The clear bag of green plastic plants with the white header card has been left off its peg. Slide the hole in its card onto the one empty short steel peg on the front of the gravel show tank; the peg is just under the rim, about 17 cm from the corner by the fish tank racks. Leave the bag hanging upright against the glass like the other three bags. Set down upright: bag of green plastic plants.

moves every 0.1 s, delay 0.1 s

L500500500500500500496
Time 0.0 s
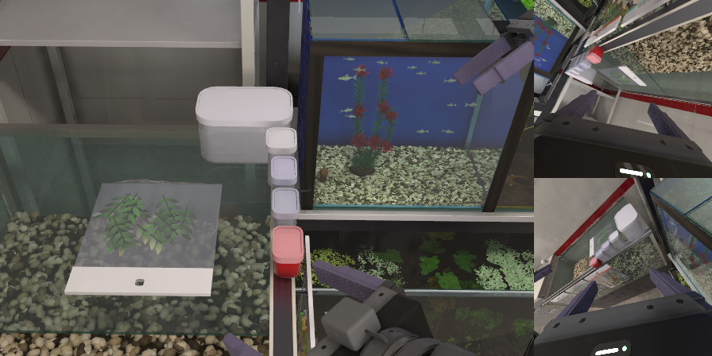C541 R577627452423560479508542591110e687557412 L500626344445544571426513435110e613559302

L497499500500502501500
L492499499499504503487
L485498499498506507500
L480498499498509509489
L478500500497511511500
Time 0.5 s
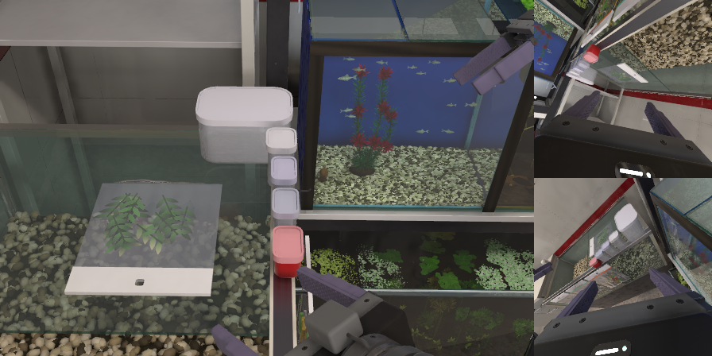C541 R577627452423560479508542590110e687557412 L496625344448542574420507440093e608558299

L476501501497511513487
L477501502497511514500
L479502503496511515487
L481504505497510515500
L482505506497510516487
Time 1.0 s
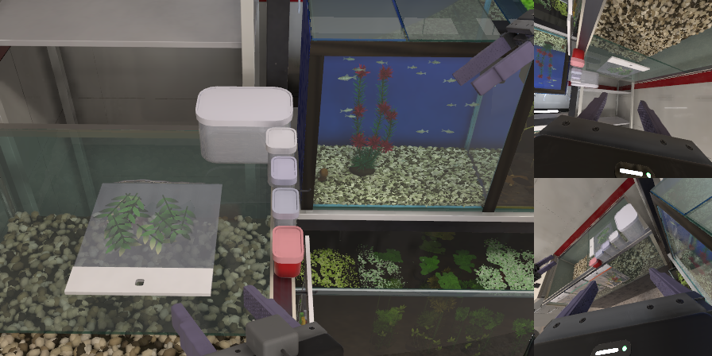C541 R577627452423560479508542591110e687557412 L483626345455534583410481460065e586556296

L484507507497509516500
L485508508498509516487
L485508509498509516500
L486509510498509516488
L487509510499508515500
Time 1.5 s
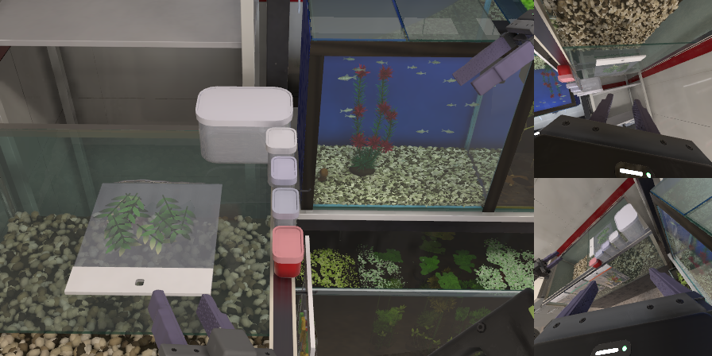C541 R577627452423560479508542591110e687557412 L475630349462527588414456476043e564557304

L488509509499507514500e467511516
L489509508499507513489e476513502
L489510507499507514500e479515491
L488510509498508515496e480517487
L487511510499508516500e479519487
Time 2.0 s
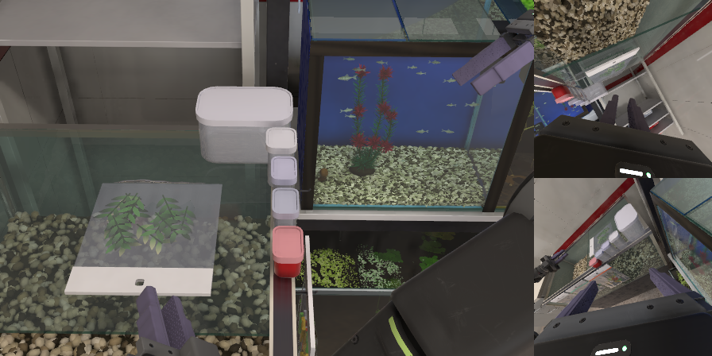C541 R577627452423560479508542591110e687557412 L467636355470519594428431491020e547564310

L487512510499508516500e478521488
L487512510499509516500e479522489
L487512511498509517500e480523491
L487513511498508517500e481524492
L487512511499508516500e481525492
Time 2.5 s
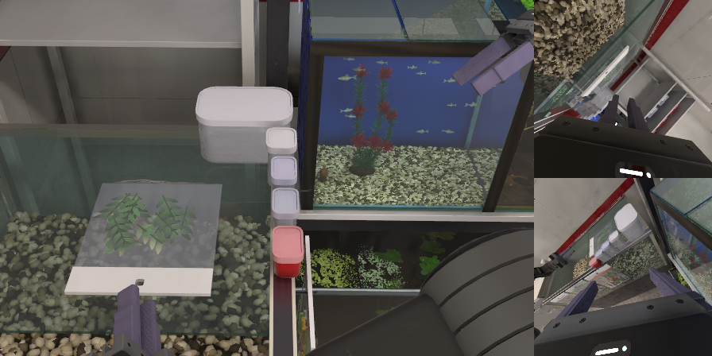C541 R577627452423560479508542590110e687557412 L459643361482514597453412503020e535576303

L487513510499508516500e481527493
L487513510499508516500e482529494
L488513510499509515500e485530494
L489512509499508515500e486530494
L490510507499507513500e489528494
